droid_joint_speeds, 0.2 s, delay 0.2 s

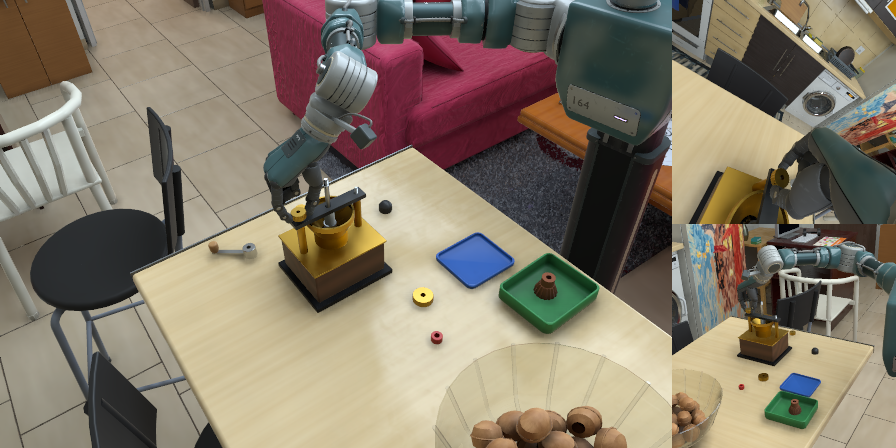R joints 92 48 -83 99 58 -84 68, 623 -191 169, -1 0 -100, 95 -31 -1, 8, tips 15 30 124, 16 63 125, 7 44 64, -10 41 57, -22 41 52. Torso joints 680. Camera 1013 424 796, -45 -59 -67, -76 65 -7

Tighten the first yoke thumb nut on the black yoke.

[-0.02, -0.24, 0.03, -0.24, -0.03, -0.49, 0.63, 1.00, -0.018, -0.061, 0.015, -0.006, 0.070, 0.020, 0.000, -0.006, 0.000, 0.000, 0.000, 0.000, 0.000, -0.003, 0.008, 0.000]
